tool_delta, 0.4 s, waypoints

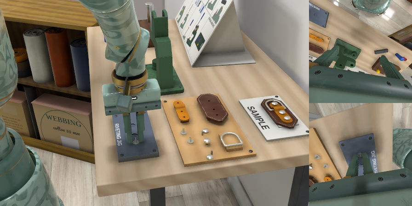R -61 482 655, 0 100 0, -99 0 -16, 13. L -129 266 964, 0 100 0, -42 0 91, 110. Camera 499, -2 52 85, 100 4 0

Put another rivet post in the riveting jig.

R500498484499499500500 L500500500
